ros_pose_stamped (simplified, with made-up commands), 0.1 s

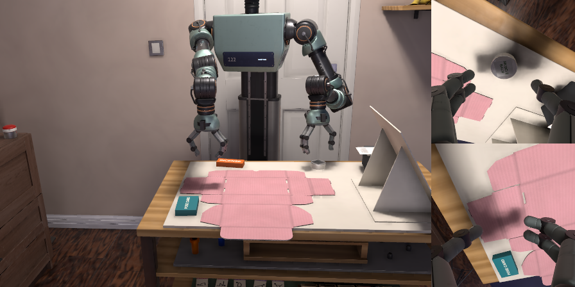R 647 -16 117, 0 0 -100, 0 100 0, 59, tips 0 -39 138, 12 38 138, -12 38 138. L 405 339 86, 13 8 -99, -57 82 -2, 87, tips 0 52 145, 12 -51 147, -12 -51 147. Base. Camera 1874 434 592, -90 -31 -32, -31 95 -3
right_pose: {position: {x: 0.6468, y: -0.0159, z: 0.1168}, orientation: {x: 0.000, y: -1.000, z: 0.001, w: 0.001}}
right_gripper: {position: 0.0593}
right_thumb: {thumb_x: 0.0000, thumb_y: -0.0387, thumb_z: 0.1377}
right_index: {index_x: 0.0115, index_y: 0.0377, index_z: 0.1384}
right_middle: {middle_x: -0.0115, middle_y: 0.0377, middle_z: 0.1384}
left_pose: {position: {x: 0.4045, y: 0.3394, z: 0.0859}, orientation: {x: -0.301, y: 0.950, z: 0.016, w: 0.076}}
left_gripper: {position: 0.0865}
left_thumb: {thumb_x: 0.0000, thumb_y: 0.0523, thumb_z: 0.1453}
left_index: {index_x: 0.0115, index_y: -0.0514, index_z: 0.1470}
left_middle: {middle_x: -0.0115, middle_y: -0.0514, middle_z: 0.1470}
base: {forward: 0.0000, left: 0.0000, turn_left: 0.000}

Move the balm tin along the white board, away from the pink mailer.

right_pose: {position: {x: 0.6468, y: -0.0159, z: 0.1168}, orientation: {x: -0.001, y: -1.000, z: 0.001, w: 0.001}}
right_gripper: {position: 0.0592}
right_thumb: {thumb_x: 0.0000, thumb_y: -0.0388, thumb_z: 0.1376}
right_index: {index_x: 0.0115, index_y: 0.0378, index_z: 0.1383}
right_middle: {middle_x: -0.0115, middle_y: 0.0378, middle_z: 0.1383}
left_pose: {position: {x: 0.4033, y: 0.3402, z: 0.0587}, orientation: {x: -0.301, y: 0.950, z: 0.016, w: 0.076}}
left_gripper: {position: 0.0706}
left_thumb: {thumb_x: 0.0000, thumb_y: 0.0469, thumb_z: 0.1453}
left_index: {index_x: 0.0115, index_y: -0.0406, index_z: 0.1470}
left_middle: {middle_x: -0.0115, middle_y: -0.0406, middle_z: 0.1470}
